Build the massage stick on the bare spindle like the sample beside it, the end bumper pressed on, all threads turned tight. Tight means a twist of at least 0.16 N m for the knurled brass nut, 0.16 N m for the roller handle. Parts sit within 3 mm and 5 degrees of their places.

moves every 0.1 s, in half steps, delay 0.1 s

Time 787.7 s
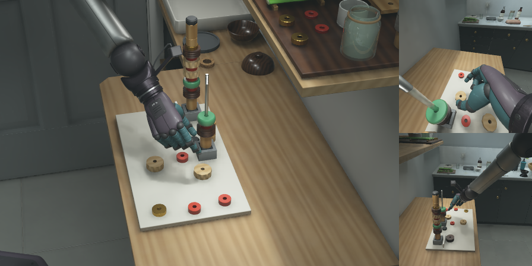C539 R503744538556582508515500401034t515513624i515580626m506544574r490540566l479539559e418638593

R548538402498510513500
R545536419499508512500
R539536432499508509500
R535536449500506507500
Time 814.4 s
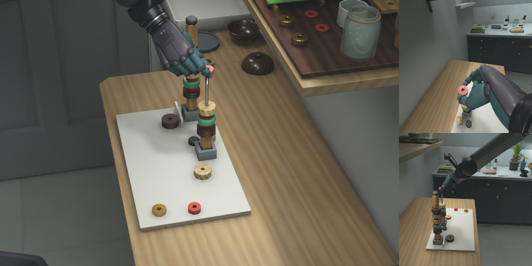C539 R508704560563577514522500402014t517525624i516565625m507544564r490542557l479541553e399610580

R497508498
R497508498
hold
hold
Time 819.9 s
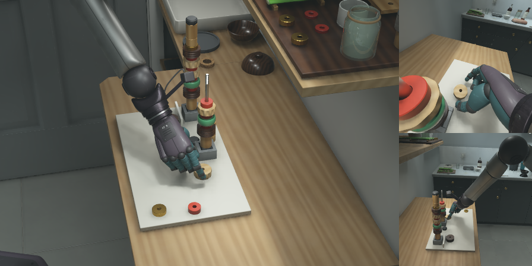C539 R505760541548587511522500402038t515511624i515583626m506544574r490540566l478539559e425648592

R506518502500500500500i500496500
Rt500504500i500496500
Rt500503500i500495500
Rt500504500i500495500
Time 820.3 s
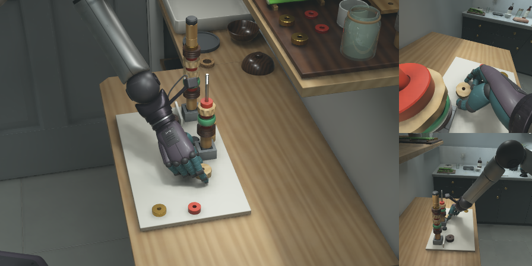C539 R506762542547587511522500402030t515516624i515578626m506544574r490540566l478539559e426650591

Ri500494500
Rt500504500i500494500
Rt500504500i500494500
R498496499t500501500i500498499
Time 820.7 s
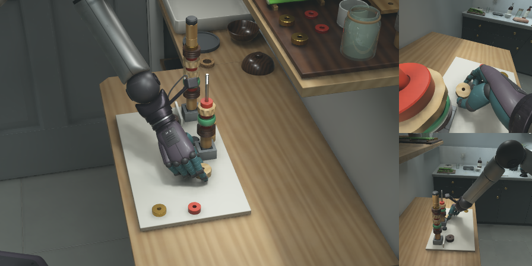C539 R506762542547587511522500402025t515518624i515573626m506544574r490540566l478539559e426650591

R498488499t500506499i500493498m500500499r500500499l501500499
R497476498t501512498i502487497m500500497r500500497l501500497
R493454500t501516497i502485497
R491434503m500500497r500500497l501500497e481434475
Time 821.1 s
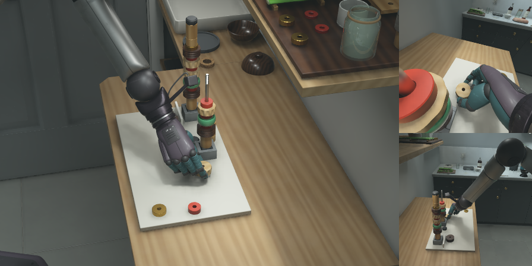C539 R506760542547587511522500402023t515519624i516571625m506544572r490540564l479539557e426648591

R484408509t501516497i501485497m500500497r500500497e467410467
R477390513m500500497r500500497l501501498e453392458
R469376517m500500497r500500497l500500498e442382451
R464372521e431382445
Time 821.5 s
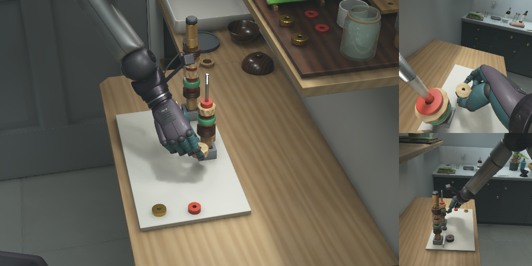C539 R503746543548587511522500402023t515519624i515571625m506544569r490540561l479540555e421635586

R463374523t501516497m500500497r500501497l500500498e426392445
R464380524e425404447
R467390524m500500497e427420450
R473400522r500501499l500501499e434434455
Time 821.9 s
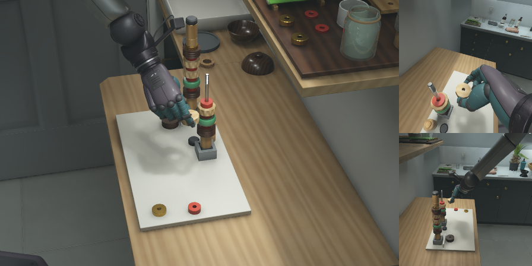C539 R497723548548587510522500402023t515519624i515571625m506544565r490540558l479540552e406613576

R479410520
R486418520m500501499r499501499l500501499
R495430518
R503438517
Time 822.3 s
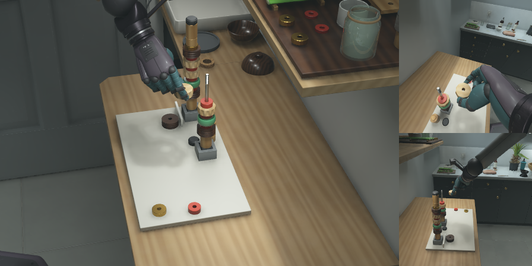C539 R495709551548587510522500402023t515519624i515571625m506545563r490541557l478541551e397605569

R511452515r500502499l500501500
R517464511
R519476508
R515486503
